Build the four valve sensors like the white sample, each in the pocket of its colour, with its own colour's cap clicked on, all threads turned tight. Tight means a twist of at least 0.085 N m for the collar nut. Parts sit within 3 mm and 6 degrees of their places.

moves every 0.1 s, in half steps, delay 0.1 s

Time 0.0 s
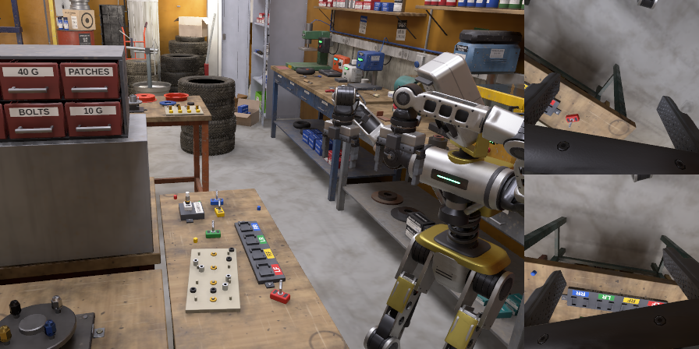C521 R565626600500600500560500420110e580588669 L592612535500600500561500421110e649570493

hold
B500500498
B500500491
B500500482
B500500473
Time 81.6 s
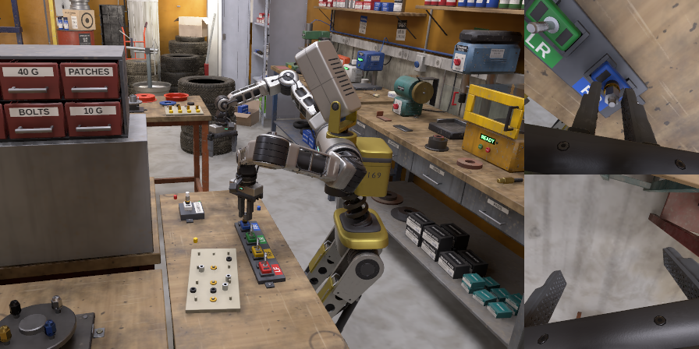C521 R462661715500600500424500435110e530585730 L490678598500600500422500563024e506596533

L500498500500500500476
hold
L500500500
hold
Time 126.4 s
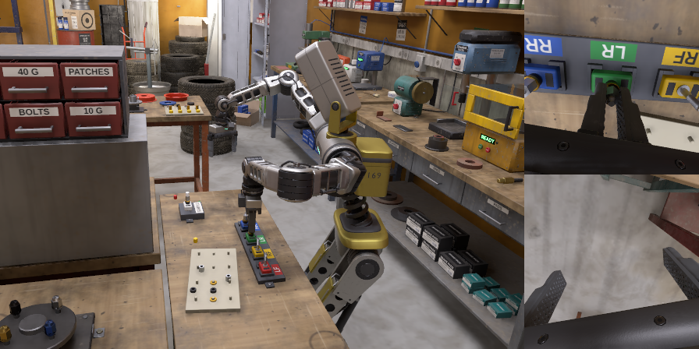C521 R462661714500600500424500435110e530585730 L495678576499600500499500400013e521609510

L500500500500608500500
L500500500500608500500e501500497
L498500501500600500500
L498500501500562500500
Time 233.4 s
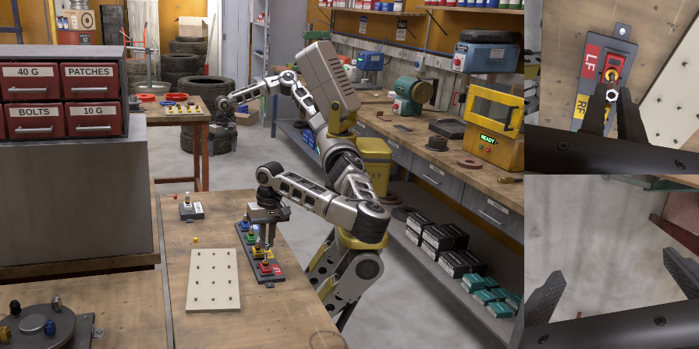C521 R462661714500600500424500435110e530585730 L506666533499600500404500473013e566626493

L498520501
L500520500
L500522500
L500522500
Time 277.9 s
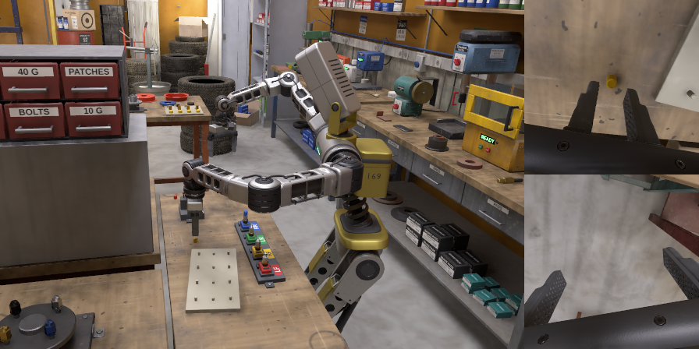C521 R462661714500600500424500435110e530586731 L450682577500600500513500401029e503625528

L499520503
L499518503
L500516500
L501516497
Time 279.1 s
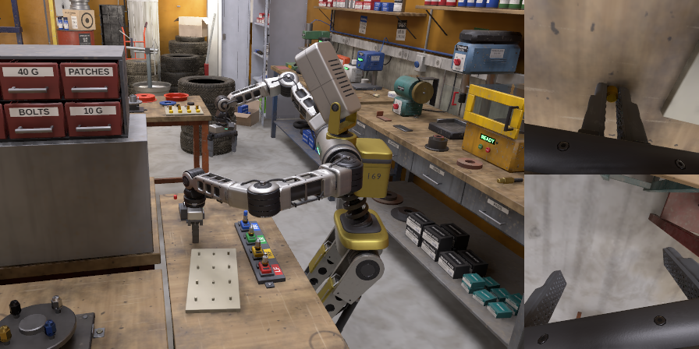C521 R462661714500600500424500435110e530586731 L450689577500600500513500401012e503629529

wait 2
L522488490
L545476478
L561466471
L573460467
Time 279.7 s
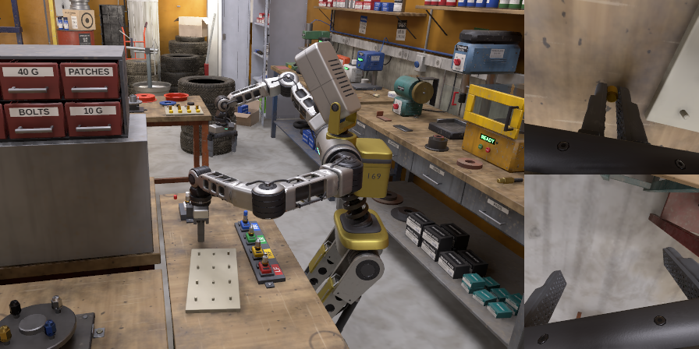C521 R462661714500600500424500435110e530586731 L455687575499600500513500401012e506627524

L578458465
L580458464
L580458464
L580456464
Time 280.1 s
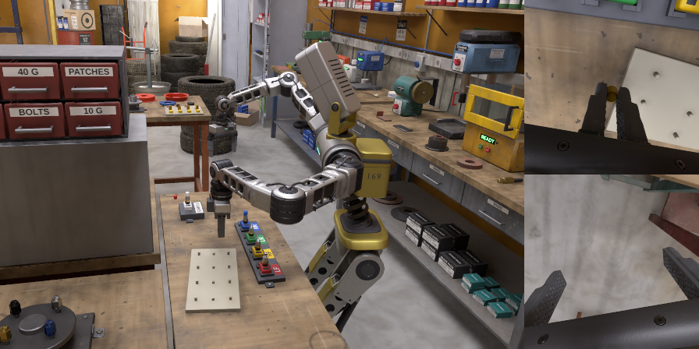C521 R462661714500600500424500435110e530586731 L474677566499600500513500401012e517624511

L578456465
L578458465
L575464467
L565470469
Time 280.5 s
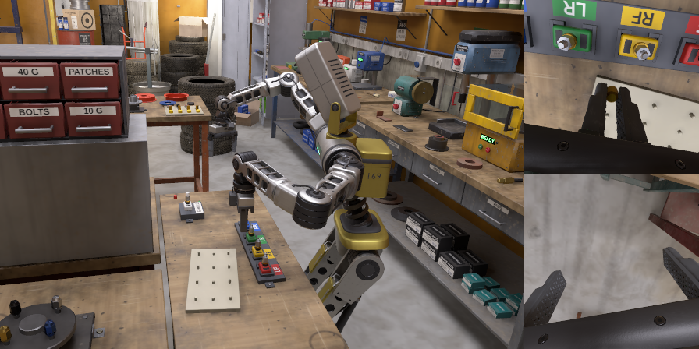C521 R462661714500600500424500435110e530586731 L491667559499600500513500401012e532622502

L547488478
L529504486
L514508493
hold
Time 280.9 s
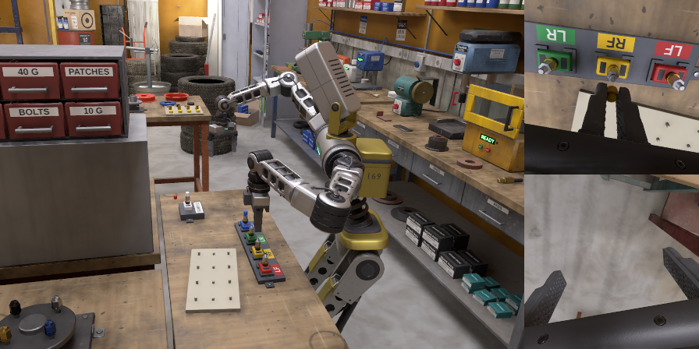C521 R462661714500600500424500435110e530586731 L500666554499600500513500401012e543622497

L500500500
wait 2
L500508500
L501516502
L503520501
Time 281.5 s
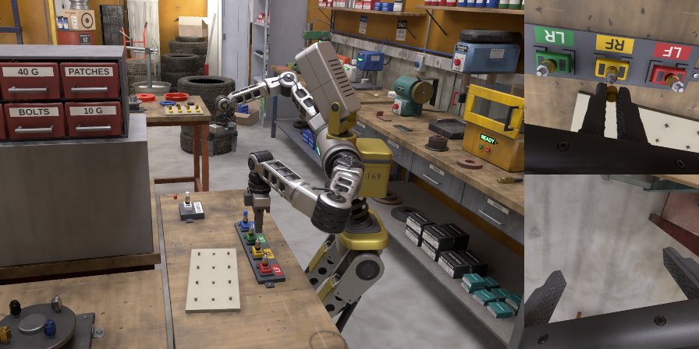C521 R462661714500600500424500435110e530586731 L500666554500600500513500401012e543622497

L502518499
L500516500
L500516500
L500518500
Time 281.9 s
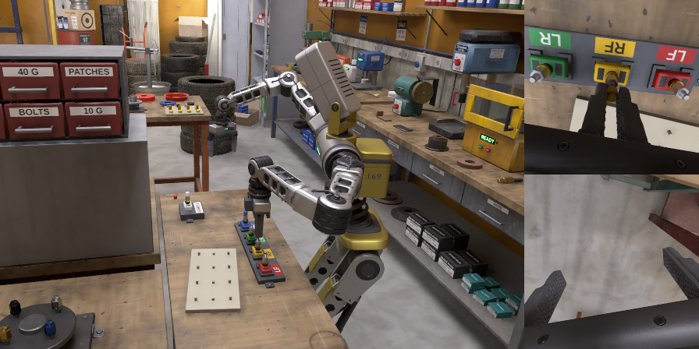C521 R462661714500600500424500435110e530586731 L501670554500600500513500401012e544623497

L500516500
L500508500
hold
hold
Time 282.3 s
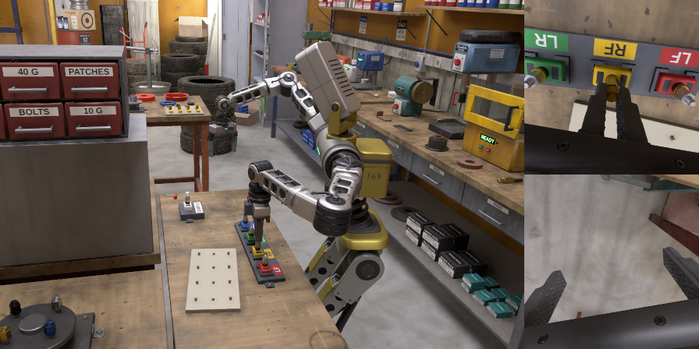C521 R462661714500600500424500435110e530586731 L501673554500600500513500401012e544623497

L500500500500500500510
hold
hold
hold
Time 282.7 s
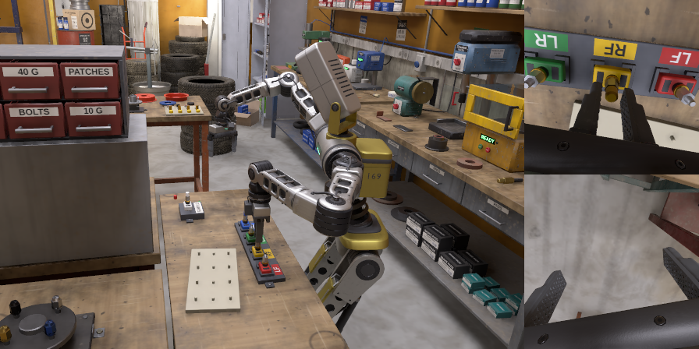C521 R462661714500600500424500435110e530586731 L501673554500600500513500401022e544623497

L500496500
L500488500
L500482500
L500482500
L500486500
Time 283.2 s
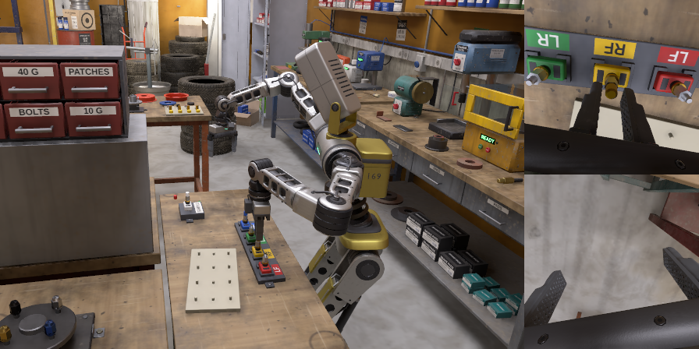C521 R462661714500600500424500435110e530586731 L501671554500600500513500401022e544623497

hold
hold
L500500500500500500478
hold
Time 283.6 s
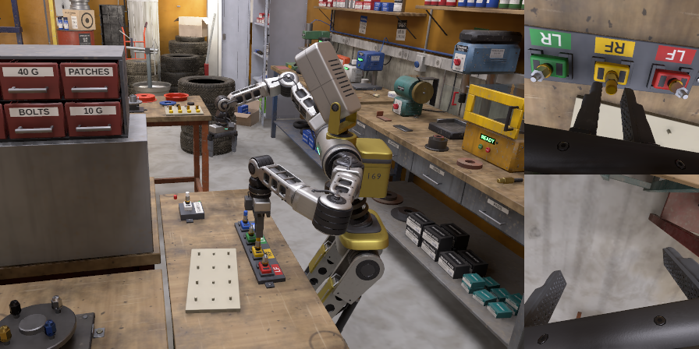C521 R462661714500600500424500435110e530586731 L501669554500600500513500401022e544623497

hold
hold
L498502501
L498508501
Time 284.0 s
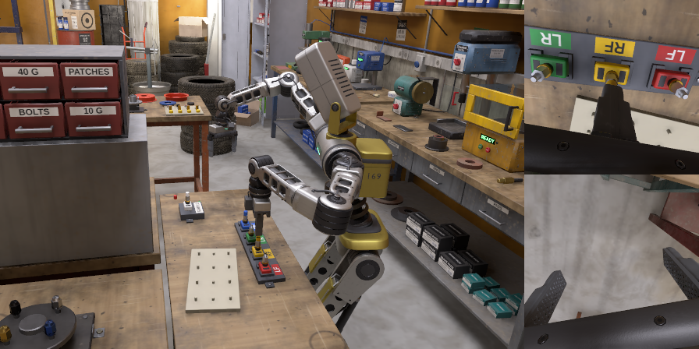C521 R462661714500600500424500435110e530586731 L501669554499600500513500401000e544623497

L500514500
L502516499
Re500502500 L502518499e502496499
L502526499
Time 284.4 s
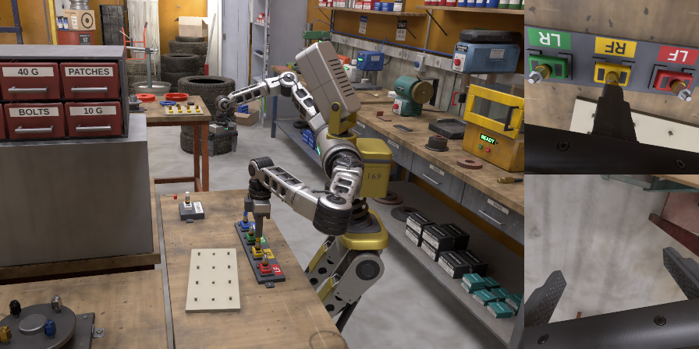C521 R462661715500600500424500435110e530586731 L501671555499600500513500401000e544623497

L502530499
L502532499
hold
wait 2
L502506499
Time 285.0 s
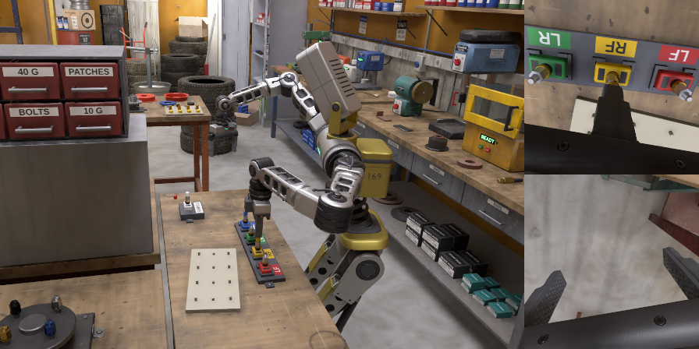C521 R462661715500600500424499435110e530587731 L500671555498600500513500401000e544622497

L501480497
L500456496
L501446488500500500529
L500462462
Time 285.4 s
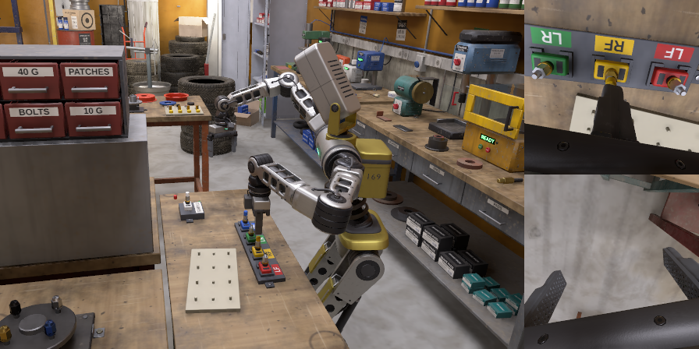C521 R462661714500600500424500435110e530587731 L501667554500600500513500401000e544621497

L498480435
L498496421
L498506421
L498510439
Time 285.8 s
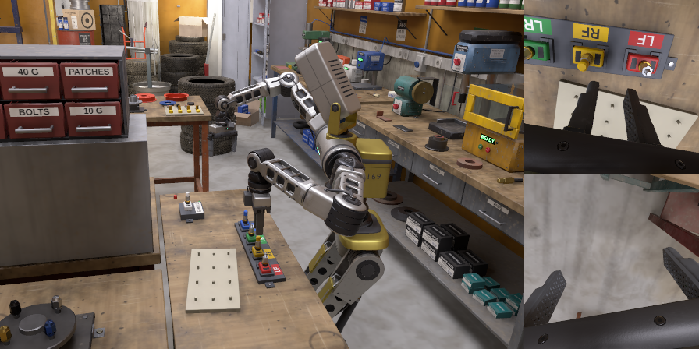C521 R462661714500600500424500435110e530587731 L500661542500600500513500401029e553622495

L498510459
L499508480
hold
L500500500
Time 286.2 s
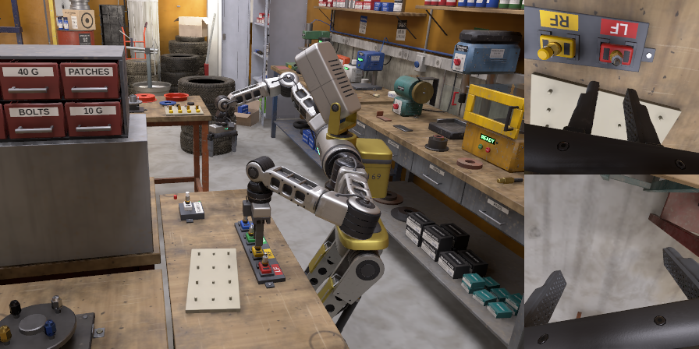C521 R462661714500600500424500435110e530587731 L500663532500600500513500401029e560623494

hold
hold
R501500502
R501496506
R503492512503502501500
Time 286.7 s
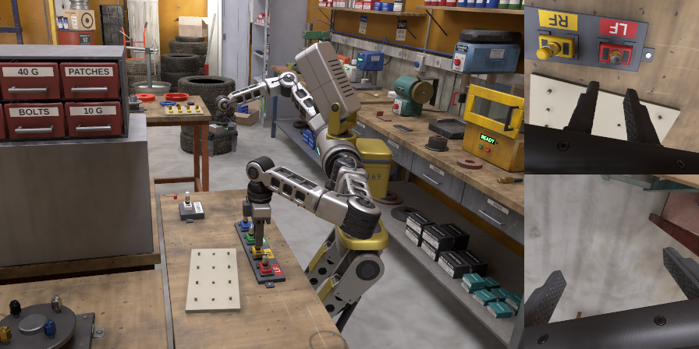C521 R462661715500600500424500435110e530587731 L500663532500600500513500401029e560623494

R507490519503504501500e511490499
R509488524503504501500e516488501
R510482531504504503500e520490506
R515480537505506502500e525490510
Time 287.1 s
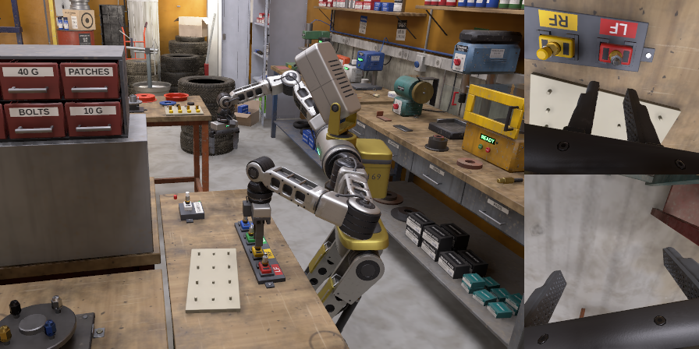C521 R463658719499600502422500437110e532585731 L500663532500600500513500401029e560623494

R519478540505506502500e528490511
R523476544505508502500e532490511
R527476547504510503500e537492513
R530474550504510503500e540492514
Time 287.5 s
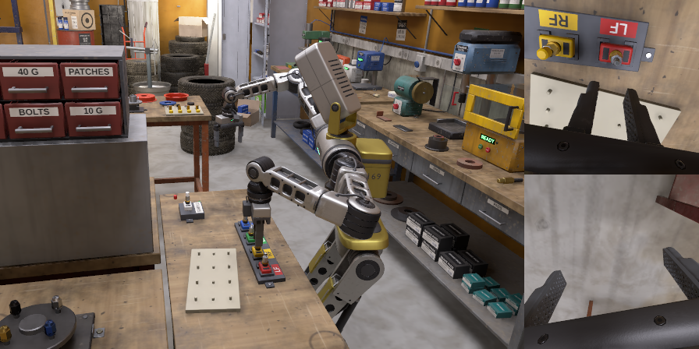C521 R468653729497600506419501442110e539583734 L500663532500600500513500401029e560623494

R534476553504508503500e544494514
R538478553504510503500e546496513
R543480553503512501500e549500514
R546482551501510502500e550502516
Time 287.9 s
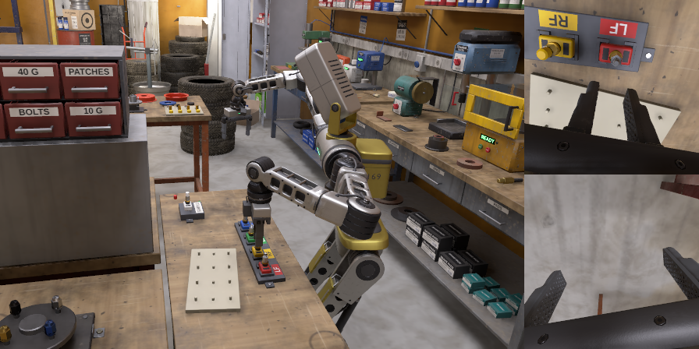C521 R476648740495600508414500448110e549582737 L500663532500600500513500401029e560623494

R549488547498510501500e552506517
R550492545498510501500e551512518
R551498542496510502500e551518518
R552504535496508500500
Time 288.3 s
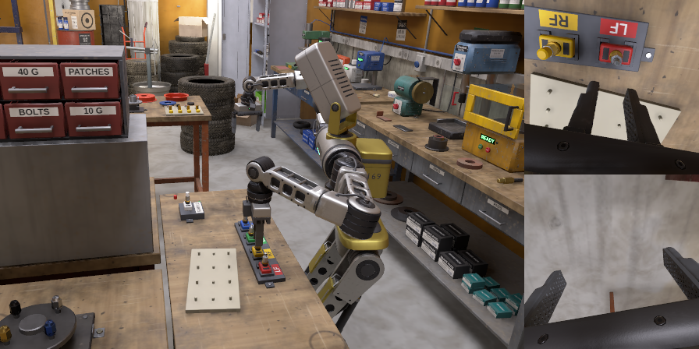C521 R486645750494600507411498454110e561583741 L500663532500600500513500401029e560623494

R551510529493508499500
R549514523491506500500e545530516
R544520517491504500500e542538518
R539524508491502500500e537542518
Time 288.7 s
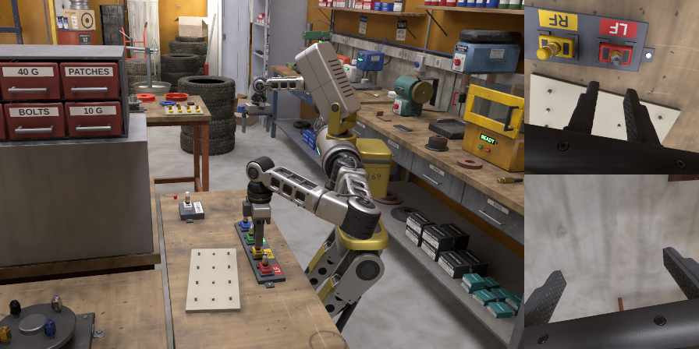C521 R497647756494600502409495460110e572589745 L500663532500600500513500401029e560623494

R534528502488500499500e532542516
R529530495488496499500e525544515
R521532488488494499500e520550515
R514532482488492499500e513550514
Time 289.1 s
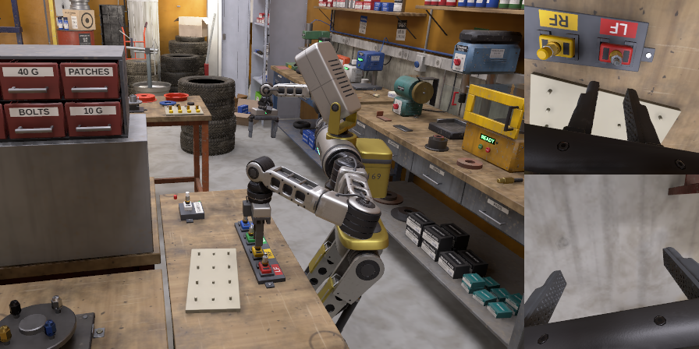C521 R505654757494600493409491459110e579599748 L500663532500600500513500401029e560623494

R509532478488490499500e508548512
R503528474491488500500e501546511
R497526470491486500500e498546510
R493522466493484499500e491542509
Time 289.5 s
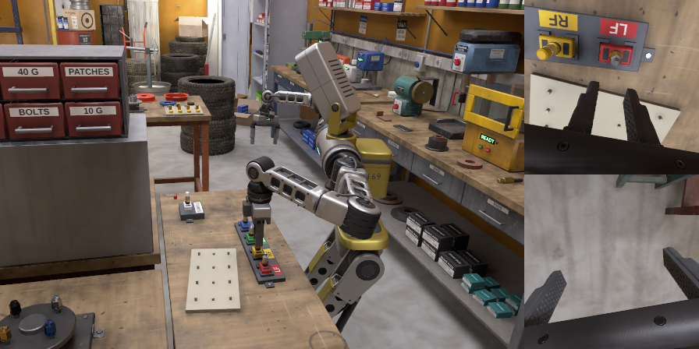C521 R507661751495599484413488453110e581609751 L500663532500600500513500401029e560623494

R490518465494484501500e484538508
R487514464496482500500e481532507
R485510463498480501500e477528507
R484506466498480501500e474524506
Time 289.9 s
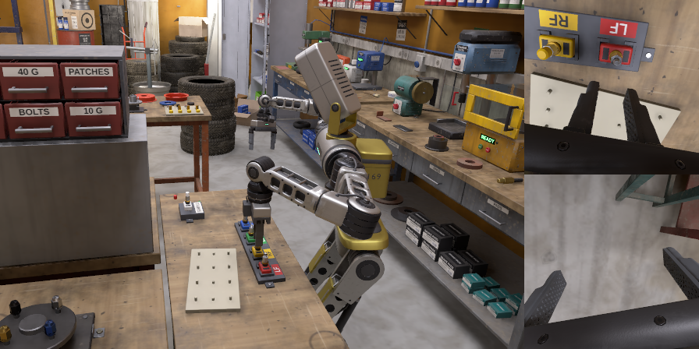C521 R504664743497598479420486442110e578618753 L500663532500600500513500401029e560623494

R482502467501480502500e474520506
R483500468503480501500e473516504
R484496470503482501500e473510504
R484492472504482500500e472506502
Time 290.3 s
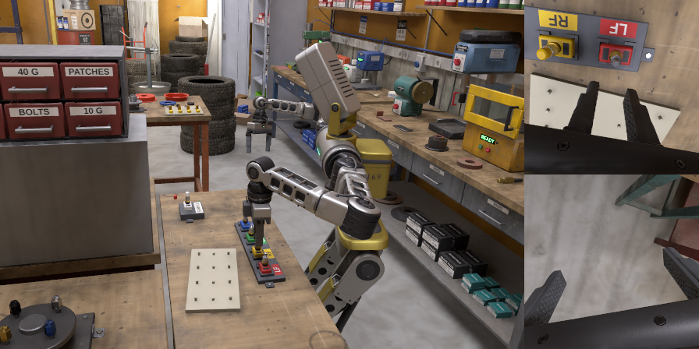C521 R500665736500598480430486430110e572622753 L500663532500600500513500401029e560623494

R484490476507482501500e473502499
R483488479508484503500
R487488482508484503500
R489486485507484501500
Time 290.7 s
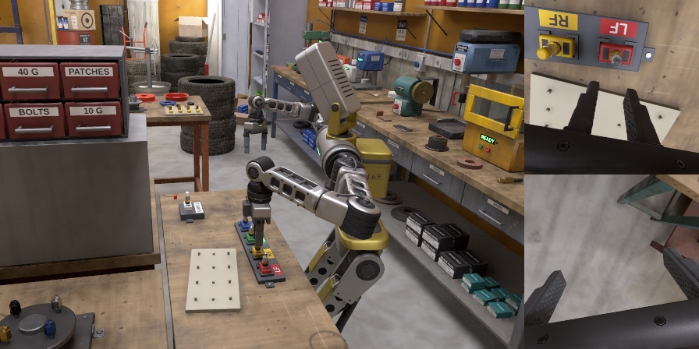C521 R497662731501599486440489421110e566623754 L500663532500600500513500401029e560623494

R490486487507486501500e477498498
R490486489510490502500e481496498
R493486490510490502500e483496497
R495488494507492501500e490484498 Le500500500
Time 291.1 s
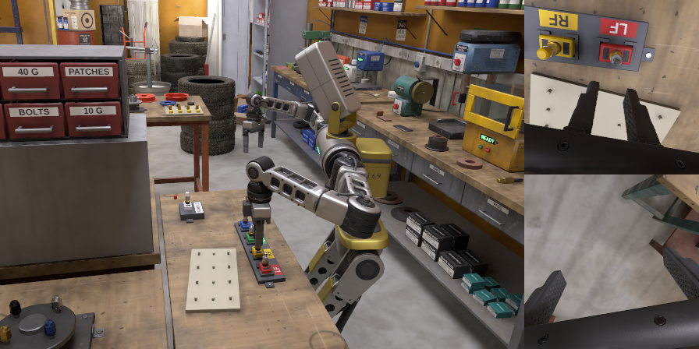C521 R495659728501600493448494415110e561623753 L500663532500600500513500401029e560623494

R496490495507492501500e492484497
R494486496507492501500e491484495
R496486495507494501500e492486497
R496492497504496500500
